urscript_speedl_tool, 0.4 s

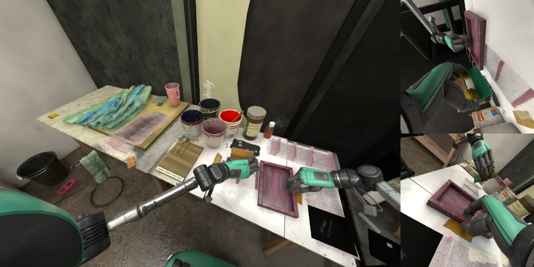R 368 575 254, -25 96 9, -90 -26 35, 9, tips 15 35 124, 24 58 126, 7 59 125, -10 42 56, -22 42 51. L 151 495 338, 29 44 85, -94 -1 33, 83, tips 16 0 124, 21 -98 125, 4 -98 125, -13 -97 122, -27 -92 108. Base. Camera 595, -3 69 72, 100 4 0

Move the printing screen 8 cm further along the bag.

speedl(in_tool([0.002, 0.006, -0.022, 0.00, -0.01, 0.00]), a=5) # right
rq_move(219) # right
set_thumb([-0.005, -0.046, 0.013]) # right
set_index([0.005, 0.028, 0.008]) # right
set_middle([0.003, 0.025, 0.008]) # right
set_ring([0.000, -0.003, 0.000]) # right
set_little([0.000, 0.000, 0.000]) # right
speedl(in_tool([0.000, 0.000, 0.000, 0.00, 0.00, 0.00]), a=5) # left
rq_move(74) # left
set_thumb([0.000, 0.000, 0.000]) # left
set_index([0.000, 0.000, 0.000]) # left
set_middle([0.000, 0.000, 0.000]) # left
set_ring([0.000, 0.000, 0.000]) # left
set_little([0.000, 0.000, 0.000]) # left
set_base([0.000, 0.000, 0.000])
